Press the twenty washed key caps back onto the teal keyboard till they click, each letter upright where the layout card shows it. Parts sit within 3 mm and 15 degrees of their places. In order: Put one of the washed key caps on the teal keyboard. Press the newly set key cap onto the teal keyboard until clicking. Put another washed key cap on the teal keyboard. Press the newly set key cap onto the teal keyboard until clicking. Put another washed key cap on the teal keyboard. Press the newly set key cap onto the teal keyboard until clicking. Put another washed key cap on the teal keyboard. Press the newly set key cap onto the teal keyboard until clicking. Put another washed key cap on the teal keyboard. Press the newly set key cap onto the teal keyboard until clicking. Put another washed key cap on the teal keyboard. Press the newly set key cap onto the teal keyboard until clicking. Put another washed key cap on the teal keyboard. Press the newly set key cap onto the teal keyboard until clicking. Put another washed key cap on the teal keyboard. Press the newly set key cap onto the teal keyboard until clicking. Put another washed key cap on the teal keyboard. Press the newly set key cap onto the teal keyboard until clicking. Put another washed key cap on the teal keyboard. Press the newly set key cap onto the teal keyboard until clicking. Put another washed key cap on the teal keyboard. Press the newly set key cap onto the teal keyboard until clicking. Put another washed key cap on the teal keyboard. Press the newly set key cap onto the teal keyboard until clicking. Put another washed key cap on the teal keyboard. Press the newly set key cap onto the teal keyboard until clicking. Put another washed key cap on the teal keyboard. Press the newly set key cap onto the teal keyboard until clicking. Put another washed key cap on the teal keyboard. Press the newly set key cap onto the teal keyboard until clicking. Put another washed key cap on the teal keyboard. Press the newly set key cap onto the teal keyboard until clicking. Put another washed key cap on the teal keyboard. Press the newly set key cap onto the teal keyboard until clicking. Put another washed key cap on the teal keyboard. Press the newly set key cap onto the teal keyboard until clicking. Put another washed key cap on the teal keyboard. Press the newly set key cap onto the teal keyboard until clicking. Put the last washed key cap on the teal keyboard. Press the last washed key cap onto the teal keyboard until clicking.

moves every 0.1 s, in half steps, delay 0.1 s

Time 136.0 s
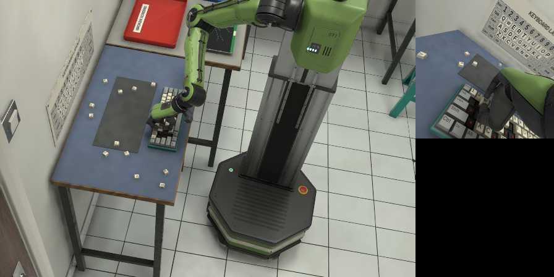C552 R493870541499600500401499513005t518532607i518559608m506545563r490542556e526794607

R502512501501500498500
R500508500
hold
R500502500
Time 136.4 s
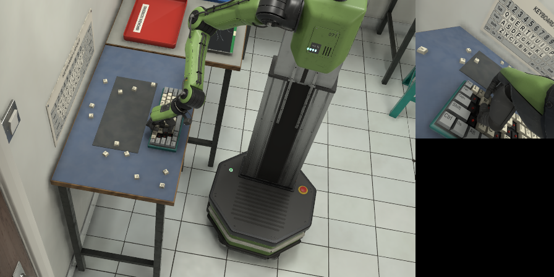C552 R493873541500600501401500513005t518532607i518559608m506545563r490542556e527796606

hold
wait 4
R499500497
hold
Rt499504497r500501499
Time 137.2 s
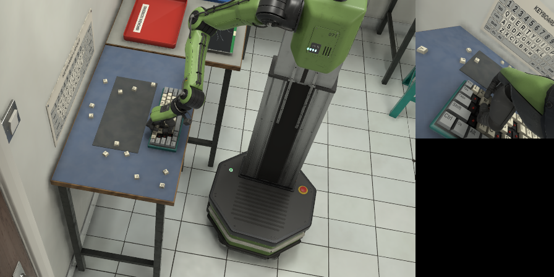C552 R493873541500600500401500513005t518532607i518559608m506545563r490542556e527796606

hold
hold
Rt500502499i501497499
Rt501500500i500499500r500499501
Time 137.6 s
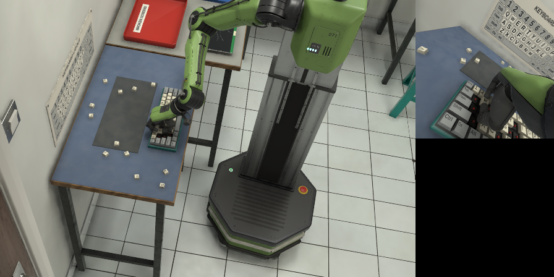C552 R493873541500600500401500513005t517532607i518559608m506545563r490543555e527796606

Rt501498500i500501500
Rt500497500i499503499
Rt500496501i500504500
Rt500498500i500505500m500499503r500499503
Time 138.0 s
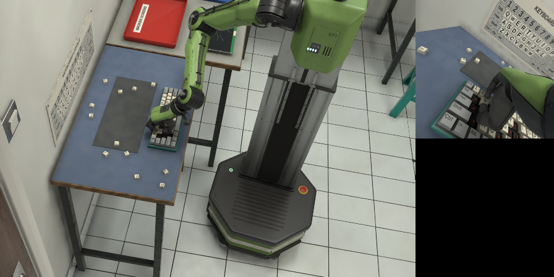C552 R493873541500600500401500513007t518530607i518560608m506545563r490542556e527796606

Ri500503500m500499507r500499505
Rt500501499m500498507r500498506
R501498498m500500506r500499506
R501494498m500500505r500499505
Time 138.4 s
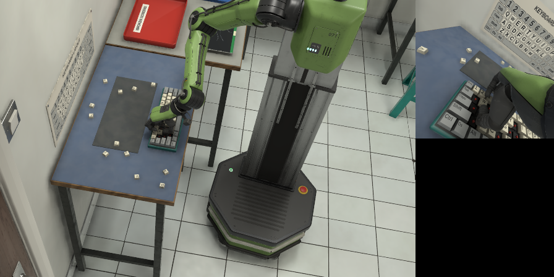C552 R493873541500600500401500513011t518529607i518565608m506543569r490541561e527796606

R512492500500500500500r500500503
R529494502500500496500
R531500501
R519506499500500496500
